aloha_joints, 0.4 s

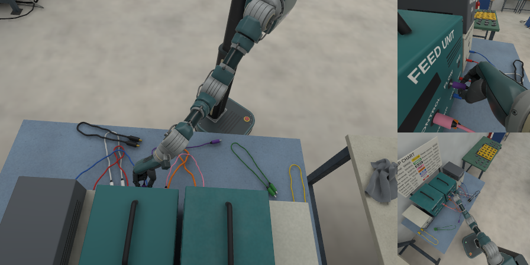R joints 1 48 78 57 -16 -62 81, 102 -906 158, 32 -46 -83, -83 -56 -1, 4, tips 14 34 123, 16 60 125, 7 46 62, -10 44 56, -22 42 51. Torso joints 784. Base. Camera 380 -1053 1108, -24 43 -87, 79 61 8
[0.010, 0.844, 1.357, 0.994, -0.279, -1.090, 1.422, 0.04, 0.014, 0.034, 0.123, 0.016, 0.060, 0.125, 0.007, 0.046, 0.062, -0.010, 0.044, 0.056, -0.022, 0.042, 0.051, 0.784, 0.000, 0.000, 0.000]

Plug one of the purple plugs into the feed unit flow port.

[0.023, 0.850, 1.344, 0.986, -0.298, -1.099, 1.446, 0.00, 0.020, 0.062, 0.111, 0.021, 0.032, 0.111, 0.007, 0.046, 0.063, -0.010, 0.044, 0.055, -0.022, 0.042, 0.051, 0.784, 0.000, 0.000, 0.000]
